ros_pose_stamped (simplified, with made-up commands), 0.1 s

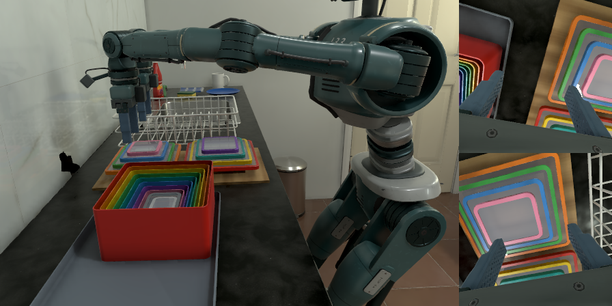R 619 -150 161, 0 0 -100, 1 -100 0, 79. L 617 56 160, 0 1 -100, 1 -100 -1, 78. Base. Camera 394 954 415, -2 -94 -33, -100 3 -3
right_pose: {position: {x: 0.6188, y: -0.1496, z: 0.1607}, orientation: {x: 1.000, y: 0.003, z: 0.001, w: 0.002}}
right_gripper: {position: 0.0788}
left_pose: {position: {x: 0.6172, y: 0.0557, z: 0.1605}, orientation: {x: -1.000, y: -0.007, z: 0.001, w: 0.004}}
left_gripper: {position: 0.0785}
base: {forward: 0.0000, left: 0.0000, turn_left: 0.000}

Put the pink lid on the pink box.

right_pose: {position: {x: 0.6188, y: -0.1491, z: 0.1607}, orientation: {x: 1.000, y: 0.004, z: 0.001, w: 0.002}}
left_pose: {position: {x: 0.6172, y: 0.0562, z: 0.1603}, orientation: {x: -1.000, y: -0.007, z: 0.001, w: 0.003}}
base: {forward: 0.0000, left: -0.0276, turn_left: 0.000}
